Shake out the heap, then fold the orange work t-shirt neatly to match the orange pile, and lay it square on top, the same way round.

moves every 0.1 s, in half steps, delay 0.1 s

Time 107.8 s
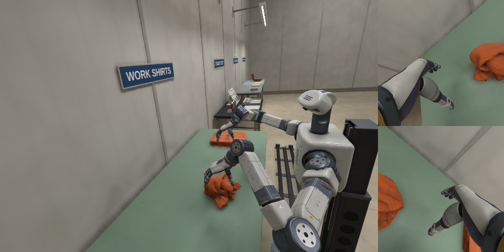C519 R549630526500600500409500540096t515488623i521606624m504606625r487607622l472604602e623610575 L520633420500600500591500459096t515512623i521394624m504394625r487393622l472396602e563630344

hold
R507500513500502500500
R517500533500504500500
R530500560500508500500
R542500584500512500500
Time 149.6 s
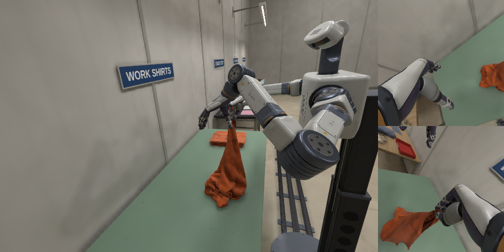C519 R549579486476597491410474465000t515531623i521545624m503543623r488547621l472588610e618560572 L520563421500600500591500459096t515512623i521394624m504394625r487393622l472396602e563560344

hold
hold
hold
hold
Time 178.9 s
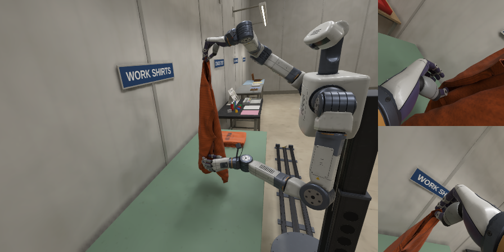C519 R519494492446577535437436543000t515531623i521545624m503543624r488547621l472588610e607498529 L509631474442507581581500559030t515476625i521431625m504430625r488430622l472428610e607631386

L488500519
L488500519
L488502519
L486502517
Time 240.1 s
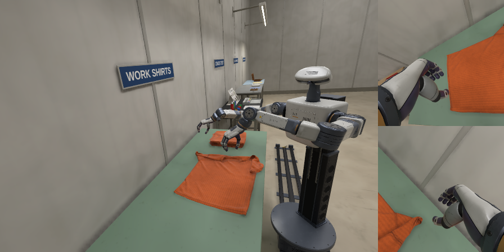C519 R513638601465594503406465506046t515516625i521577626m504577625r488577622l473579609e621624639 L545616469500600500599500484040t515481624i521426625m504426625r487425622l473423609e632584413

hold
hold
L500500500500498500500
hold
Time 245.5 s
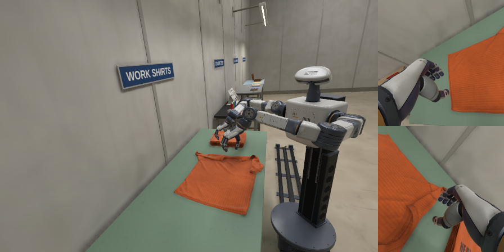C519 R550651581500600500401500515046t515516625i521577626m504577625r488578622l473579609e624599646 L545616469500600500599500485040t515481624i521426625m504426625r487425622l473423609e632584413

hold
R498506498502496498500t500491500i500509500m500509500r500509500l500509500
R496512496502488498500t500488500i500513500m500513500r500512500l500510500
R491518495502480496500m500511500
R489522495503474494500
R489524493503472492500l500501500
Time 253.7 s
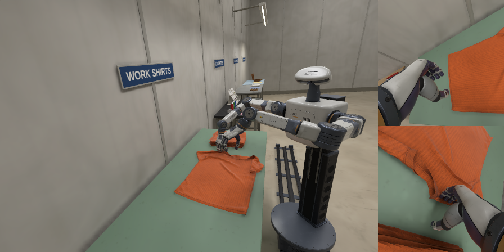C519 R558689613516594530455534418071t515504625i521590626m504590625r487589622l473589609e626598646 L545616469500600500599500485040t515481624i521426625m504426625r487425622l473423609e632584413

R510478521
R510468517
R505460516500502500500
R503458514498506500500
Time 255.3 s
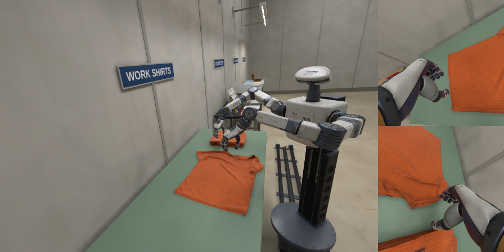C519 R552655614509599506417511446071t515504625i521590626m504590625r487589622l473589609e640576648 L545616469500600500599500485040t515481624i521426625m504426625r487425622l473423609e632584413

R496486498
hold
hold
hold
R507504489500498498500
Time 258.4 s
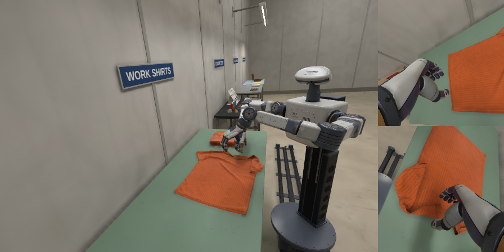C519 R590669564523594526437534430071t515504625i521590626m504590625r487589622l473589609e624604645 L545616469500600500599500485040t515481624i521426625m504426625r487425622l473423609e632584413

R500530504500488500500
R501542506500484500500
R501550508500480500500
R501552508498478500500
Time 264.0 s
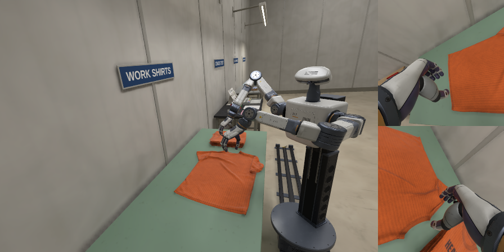C519 R563646592509600502402509481071t515504625i521590626m504590625r487589622l473589609e636542629 L545616469500600500599500485040t515481624i521426625m504426625r487425622l473423609e632584413

hold
R488506505500506502500t500504500i500496500m500495500r500496500l500497500
R473514511500512502500
R453522516500518500500t500504500i500496500
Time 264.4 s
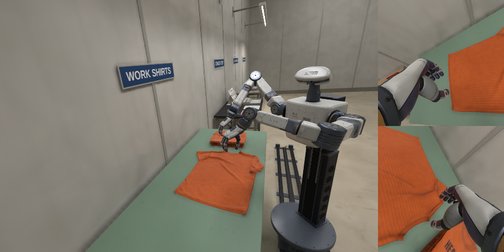C519 R560648594508600502401508486064t515507625i521586626m504585625r488586622l474584611e634544630 L545616469500600500599500485040t515481624i521426625m504426625r487425622l473423609e632584413

R440528522500520500500i500499500m500499500l499502499
R432530524500524500500t501509500i500496500m500498500
R432530524500524502500t500502500i500499500m500499500
R432530524500524502500t500508500i500495500m500497500l499504498e450544503
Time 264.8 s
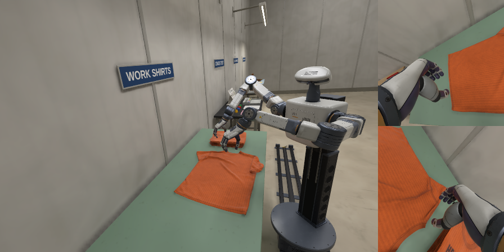C519 R546654598508600500400508502056t515513625i521584626m504584625r488586622l473583611e625554633 L545616469500600500599500485040t515481624i521426625m504426625r487425622l473423609e632584413

R434530526500524502500t500496500i500501500m500501500
R434528524500524502500i500501500m500501500
R432530524500526502500
R432530524500526502500
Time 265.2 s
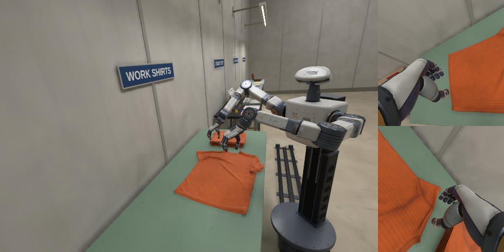C519 R532660603508600498402508520060t515510625i521584626m504584625r488586622l473583611e615562631 L545616469500600500599500485040t515481624i521426625m504426625r487425622l473423609e632584413

R432530524500524502500e443524467
R432528524500524502500
R432528522502524502500
R432528524502526502500
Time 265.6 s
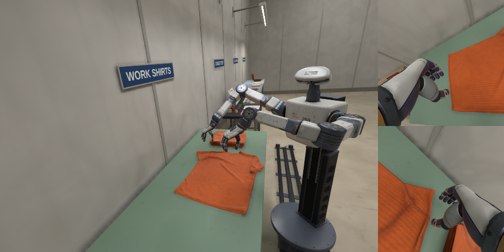C519 R520665608507600497406508534060t515509625i521584626m504584625r488586622l473583611e603567624 L545616469500600500599500485040t515481624i521426625m504426625r487425622l473423609e632584413

R432530524500524502500
R434530526500524502500
R436528524500524502500
R446522519500520502500
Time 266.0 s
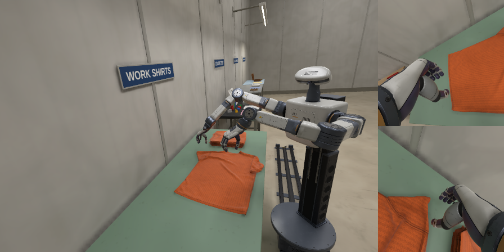C519 R507671613506600496414507550060t515509625i521584626m504584625r488586622l473583611e593574615 L545616469500600500599500485040t515481624i521426625m504426625r487425622l473423609e632584413

R459516514500514500500
R478508506
hold
hold
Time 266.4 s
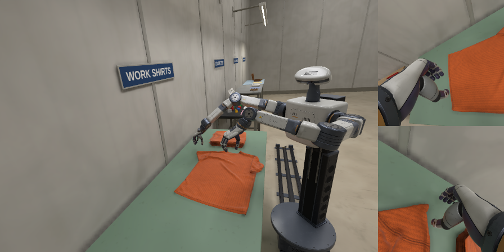C519 R501674614506600496417508555060t515509625i521584626m504584625r488586622l473583611e589579611 L545616469500600500599500485040t515481624i521426625m504426625r487425622l473423609e632584413

hold
hold
R498490500
R498478500
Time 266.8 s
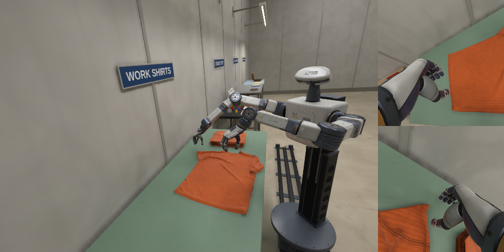C519 R501672614506600496417507555060t515509625i521584626m504584625r488586622l473583611e589579611 L545616469500600500599500485040t515481624i521426625m504426625r487425622l473423609e632584413

R500462498
R500452496
R500448496
R500450496500502500500
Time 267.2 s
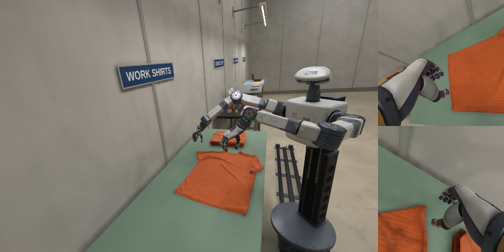C519 R501663614506600496417507555060t515509625i521584626m504584625r488586622l473583611e591574613 L545616469500600500599500485040t515481624i521426625m504426625r487425622l473423609e632584413

R498458498
R498468498
hold
R500494500
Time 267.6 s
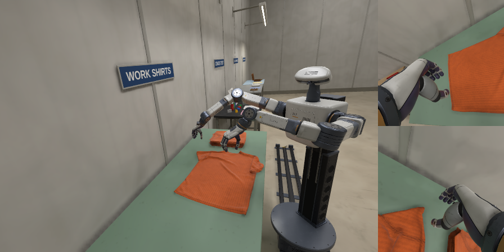C519 R501657613506600496417507556060t515509625i521584626m504584625r488586622l473583611e593572614 L545616469500600500599500485040t515481624i521426625m504426625r487425622l473423609e632584413

R500500500
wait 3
R503498506
R503492514502502502500
R506488526502504502500
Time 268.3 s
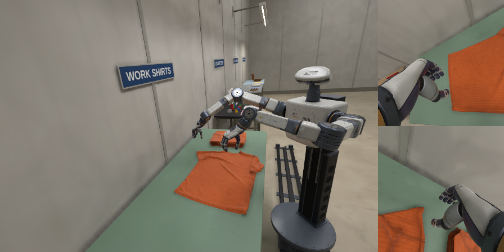C519 R501657614505600496418506556060t515509625i521584626m504584625r488586622l473583611e593571614 L545616469500600500599500485040t515481624i521426625m504426625r487425622l473423609e632584413

R511484535502506502500
R516480545502508502500
R519476552504510504500
R524476560504512504500
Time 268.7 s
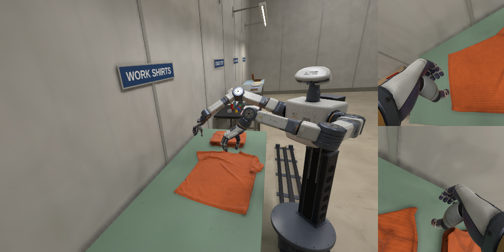C519 R504652625503600499421503562060t515509625i521584626m504584625r488586622l473583611e597569619 L545616469500600500599500485040t515481624i521426625m504426625r487425622l473423609e632584413

R528476566502514504500
R535478571502516504500
R539484573502518502500
R545490572502518502500
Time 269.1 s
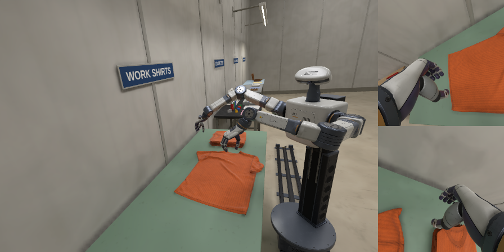C519 R510648637501600500428501569060t515509625i521584626m504584625r488586622l473583611e605568626 L545616469500600501599500485040t515481624i521426625m504426625r487425622l473423609e632584413

R547496570500518502500
R550504564500516502500e551518548
R551512555498516502500e551528548
R550522546498516502500e550536546
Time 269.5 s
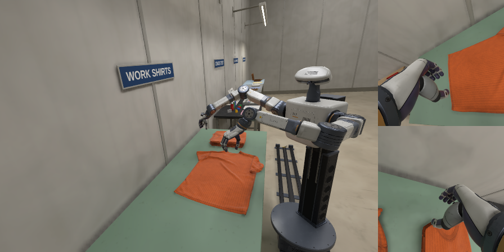C519 R522649651498600499438500578060t515509625i521584626m504584625r488586622l473583611e615571636 L545616469500600501599500485040t515481624i521426625m504426625r487425622l473423609e632584413

R545530532496516502500e544542540
R540538516494514503500e542548536
R532544503494510503500e535554531
R525546492494508503500e528560525
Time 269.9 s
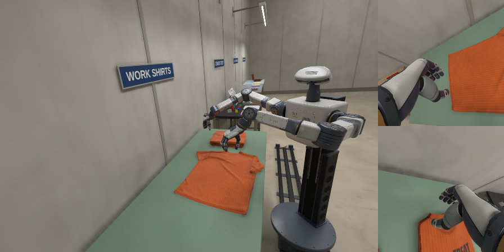C519 R529656654496600496444501583060t515509625i521584626m504584625r488586622l473583611e623581644 L545616469500600500599500485040t515481624i521426625m504426625r487425622l473423609e632584413

R515542489494504501500e520562518
R507536489494500499500e513562513
R499532492495498494500e507564507
R491530489497494492500
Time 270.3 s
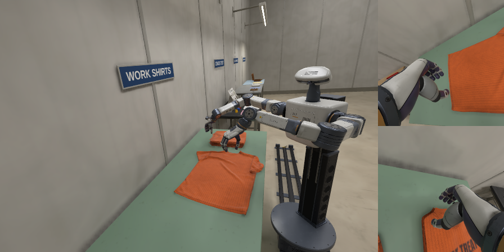C519 R530663652497600492445505584060t515509625i521584626m504584625r488586622l473583611e626594646 L545616469500600500599500485040t515481624i521426625m504426625r487425622l473423609e632584413

R486532481497490492500e489562495
R479526472497488492500e479554488
R472520462497486492500e472546482
R468514453497484492500e464544477
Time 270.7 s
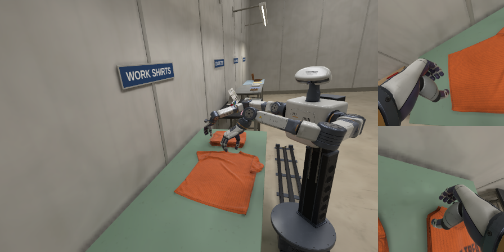C519 R526669646505599490438511578060t515509625i521584626m504584625r488586622l473583611e622606644 L545616469500600500599500485040t515481624i521426625m504426625r487425622l473423609e632584413

R463506445499482494500e464536475
R458498442499480494500e461532471
R456492440502480496500e455524468
R454486440502482498500e457516468
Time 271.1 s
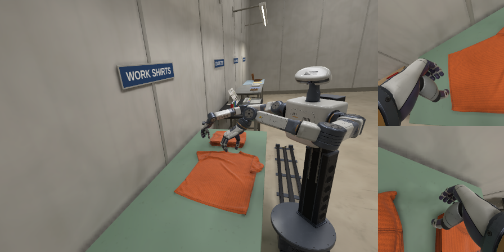C519 R518669634510599491429513569060t515509625i521584626m504584625r488586622l473583611e614612638 L545616469500600500599500485040t515481624i521426625m504426625r487425622l473423609e632584413

R454480440502484500500e457508468
R454474442500486502500e457502468
R457470446500486502500e463498469
R459468450500486504500e463494471
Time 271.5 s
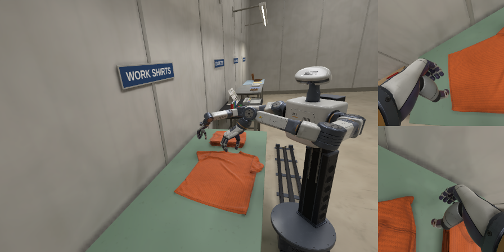C519 R509663622510599492422512561060t515509625i521584626m504584625r488586622l473583611e606613632 L545616469500600500599500485040t515481624i521426625m504426625r487425622l473423609e632584413

R462468455502488504500e469494473
R466466459502490504500e474490476
R470468463502492504500e476488478
R475470470502494504500e480488482
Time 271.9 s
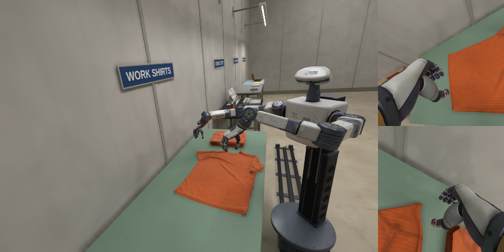C519 R503657615508600494418510556060t515509625i521584626m504584625r488586622l473583611e600611627 L545616469500600500599500485040t515481624i521426625m504426625r487425622l473423609e632584413

R480474476502494504500e485490485
R484478481502494504500e487492489
R489484485e493494493
R493490493
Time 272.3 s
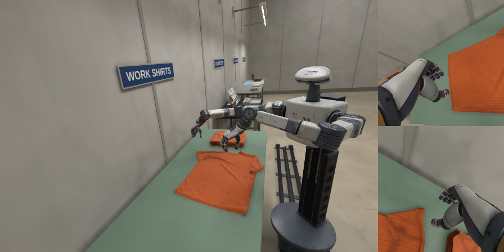C519 R499653611506600496416507553060t515509625i521584626m504584625r488586622l473583611e597609624 L545616469500600500599500485040t515481624i521426625m504426625r487425622l473423609e632584413

hold
hold
R500500500
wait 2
R500502498 L500502500
R500512500e500512500 L500512500e500510500
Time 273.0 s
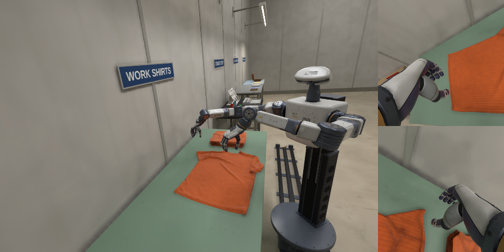C519 R499653610506600496416507553060t515509625i521584626m504584625r488586622l473583611e597609624 L545616469500600500599500485040t515481624i521426625m504426625r487425622l473423609e632584413

R500528500e500528500 L500528500e500526500
R500544500e500540500 L500544500e500540500
R498556500e500546500 L500556500e500548498
R498552500e500546500 L500552500e500548498
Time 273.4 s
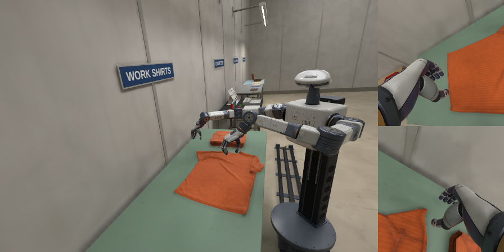C519 R499661610506600496416507553060t515509625i521584626m504584625r488586622l473583611e597616624 L545624469500600500599500485040t515481624i521426625m504426625r487425622l473423609e632591413

R500546500e500544500 L500546500e500546500
R502542500e500544500 L500542500e500544500
R502540500e500542502 L500540500e500540500
R500544500e500544500 L500542500e500542500
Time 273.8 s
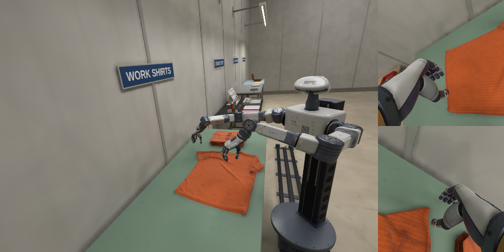C519 R499671610506600496416507553060t515509625i521584626m504584625r488586622l473583611e597625624 L545634469500600500599500485040t515481624i521426625m504426625r487425622l473423609e632600413

R500542500e500544500 L500544500e500544500
R500538500e500540500 L500538500e500540500
R500524500e500534500 L500526500e500532502
R500510500
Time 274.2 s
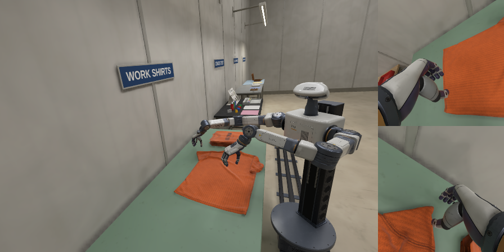C519 R499677610506600496416507553060t515509625i521584626m504584625r488586622l473583611e597633624 L545641469500600500599500485040t515481624i521426625m504426625r487425622l473423609e632608413

hold
hold
hold
hold
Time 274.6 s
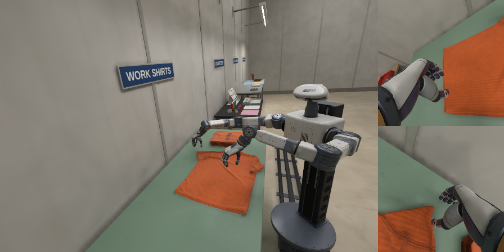C519 R499677610506600496416507553060t515509625i521584626m504584625r488586622l473583611e597634624 L545641469500600500599500485040t515481624i521426625m504426625r487425622l473423609e632609413

R498508500
R498516500500498500500
R498524500
R496530498
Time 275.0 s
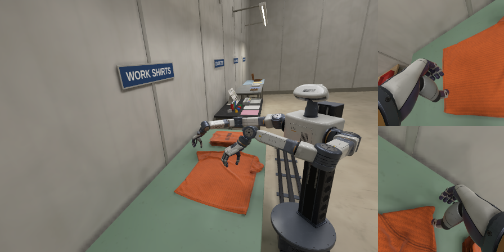C519 R498681610506600496415507552060t515509625i521584626m504584625r488586622l473583611e597635623 L545641469500600500599500485040t515481624i521426625m504426625r487425622l473423609e632609413

R494534499
R494534499
R496534498
R496534498
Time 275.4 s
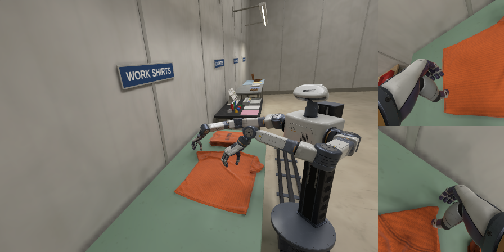C519 R497687610506600496415507552060t515509625i521584626m504584625r488586622l473583611e596637622 L545641469500600500599500485040t515481624i521426625m504426625r487425622l473423609e632609413

R496528500
R498522500
R500518500
R498516500
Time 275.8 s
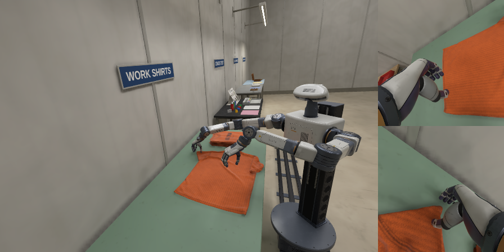C519 R497692610506600496415507552060t515509625i521584626m504584625r488586622l473583611e596639621 L545641469500600500599500485040t515481624i521426625m504426625r487425622l473423609e632609413

R498514500
R498514500
R500512502
R500508502
